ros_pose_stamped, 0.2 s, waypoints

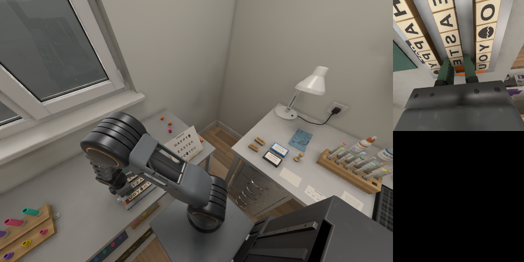R 401 210 33, 0 -1 -100, -100 1 0, 23. Base. Camera -3 113 742, 48 -45 -75, -69 -73 0
pose: {position: {x: 0.4015, y: 0.2097, z: 0.0333}, orientation: {x: 0.705, y: -0.709, z: 0.002, w: 0.003}}
gripper: {position: 0.0232}
base: {forward: 0.0000, left: 0.0000, turn_left: 0.000}

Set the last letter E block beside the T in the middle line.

pose: {position: {x: 0.4014, y: 0.2096, z: 0.0333}, orientation: {x: 0.705, y: -0.709, z: 0.002, w: -0.001}}
gripper: {position: 0.0382}
base: {forward: 0.0001, left: 0.0000, turn_left: 0.000}
